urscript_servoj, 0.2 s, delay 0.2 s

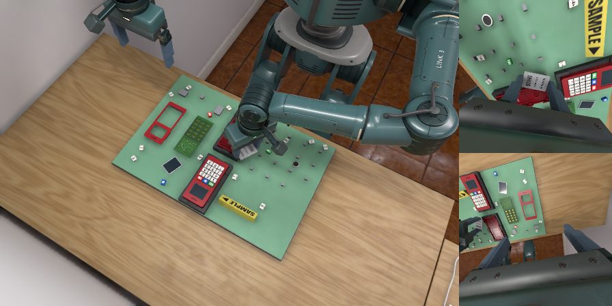R joints 125 58 -110 107 -70 94 -133, 418 -276 262, -1 -1 -100, 0 -100 1, 110. L joints 87 15 -99 94 -94 78 -42, 426 -11 64, 0 -5 -100, 85 -52 3, 49. Torso joints 418. Base. Camera 791 139 838, -39 -21 -90, -49 87 1
servoj([2.1832, 1.0068, -1.9267, 1.8761, -1.2186, 1.6490, -2.3189]) # right
rq_move(0) # right
servoj([1.5102, 0.2532, -1.7222, 1.6386, -1.6367, 1.3597, -0.7267]) # left
rq_move(141) # left
set_torso([0.418])
set_base([0.000, 0.000, 0.0000])

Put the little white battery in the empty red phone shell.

servoj([1.4884, 0.1625, -1.7221, 1.7973, -1.7437, 1.3521, 0.0339]) # left
rq_move(147) # left
set_base([0.000, 0.000, 0.0001])
